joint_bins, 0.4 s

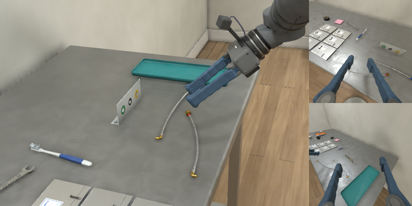R joints 134 16 91 136 34 149 131, 318 -522 1161, 91 14 -38, 22 -96 18, 124. L joints 113 -2 -114 118 -157 93 88, 490 -113 1021, 76 -15 -64, -26 -96 -8, 46. Camera 755 707 1495, -18 -85 -50, -97 23 -5

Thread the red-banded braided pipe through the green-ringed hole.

128 128 128 128 128 128 128 255 121 95 119 86 153 149 151 77
